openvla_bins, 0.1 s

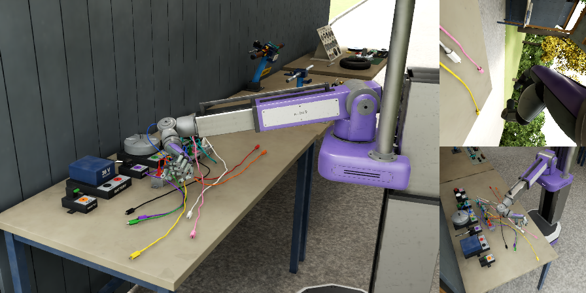R -148 114 1505, -36 77 -53, 88 10 -46, 11, tips 18 26 104, 17 69 106, 6 36 87, -9 32 78, -18 32 70. Base. Camera 805, 1 -93 -37

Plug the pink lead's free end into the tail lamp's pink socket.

135 138 120 131 118 124 32 128 128 128 128 128 128 128 128 128 128 128 128 128 128 128 128 128 128
